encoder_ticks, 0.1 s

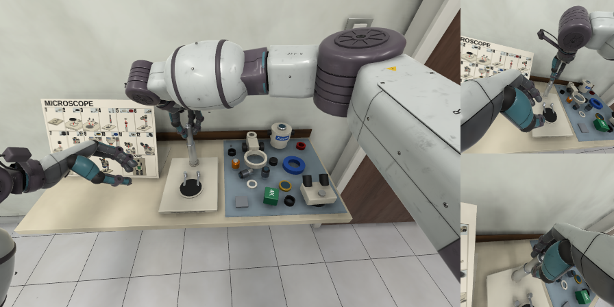R joints 125 6 -102 81 62 -96 117, 819 117 926, 1 0 -100, 74 -67 1, 16, tips 19 38 153, 35 76 155, 8 73 154. L joints 33 33 15 133 61 -81 48, 595 253 960, 11 -70 -70, -99 -15 0, 32, tips 21 -32 153, 33 -84 155, 9 -84 154. Torso joints 395. Base. Head -3 43. Camera 232 -4 1351, 73 -4 -68, -5 -100 0
3466,2118,889,2967,2758,952,3381,16,19,38,153,35,76,155,8,73,154,2426,2429,2220,3566,2744,1128,2591,32,21,-32,153,33,-84,155,9,-84,154,395,0,0,2048,2014,2535

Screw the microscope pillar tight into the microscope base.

3475,2161,881,3023,2726,1051,3251,17,20,39,153,35,77,155,8,74,153,2426,2429,2218,3566,2742,1128,2591,32,21,-32,153,33,-84,155,9,-84,154,395,0,0,2048,2015,2535
